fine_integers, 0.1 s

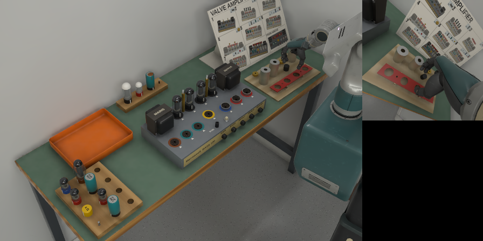R 415 -544 96, 0 0 -100, 99 -16 0, 52, tips 15 13 124, 23 80 125, 6 80 125, -10 40 66, -22 39 60. Base. Camera -108 866 1175, 44 -56 -70, -79 -62 0
41529,-54436,9642,-23917,-20349,47,5176,1484,1326,12404,2326,7991,12503,610,8012,12548,-966,4032,6589,-2166,3907,5955,0,0,0

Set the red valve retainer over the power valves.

40507,-54681,5771,-24238,-20083,45,5192,1496,1303,12404,2324,8008,12505,606,8017,12545,-965,4031,6550,-2147,3939,5945,-1,-14,-4
